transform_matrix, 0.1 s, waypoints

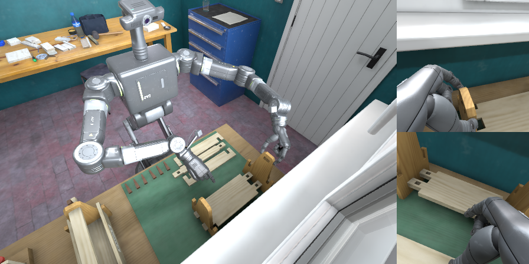R 505 12 91, 1 38 -93, 100 0 1, 64, tips 15 -7 124, 15 100 126, 6 43 74, -10 40 65, -22 40 57. L 647 233 202, 2 -66 -75, -100 -2 -1, 34, tips 16 -14 124, 16 -83 125, 6 -45 63, -10 -43 56, -22 -42 51. Base. Camera 831 -284 880, -52 39 -75, 59 81 1
right matrix: -0.007 1.000 0.008 0.505 0.927 0.003 0.376 0.012 0.376 0.010 -0.927 0.091; gripper: 0.064; thumb: 0.015 -0.007 0.124; index: 0.015 0.100 0.126; middle: 0.006 0.043 0.074; ring: -0.010 0.040 0.065; little: -0.022 0.040 0.057
left matrix: 0.009 -1.000 0.020 0.647 -0.754 -0.020 -0.657 0.233 0.657 -0.009 -0.754 0.202; gripper: 0.034; thumb: 0.016 -0.014 0.124; index: 0.016 -0.083 0.125; middle: 0.006 -0.045 0.063; ring: -0.010 -0.043 0.056; little: -0.022 -0.042 0.051
base: 0.000 0.000 0.000

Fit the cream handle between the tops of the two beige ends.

right matrix: -0.011 1.000 -0.003 0.443 0.946 0.012 0.325 -0.048 0.325 0.001 -0.946 0.097; thumb: 0.015 -0.007 0.125; index: 0.015 0.101 0.126; middle: 0.006 0.043 0.073; little: -0.021 0.040 0.059
left matrix: 0.010 -1.000 0.021 0.647 -0.745 -0.021 -0.667 0.233 0.667 -0.009 -0.745 0.201; gripper: 0.019; thumb: 0.016 -0.035 0.120; index: 0.017 -0.061 0.122; little: -0.021 -0.041 0.051
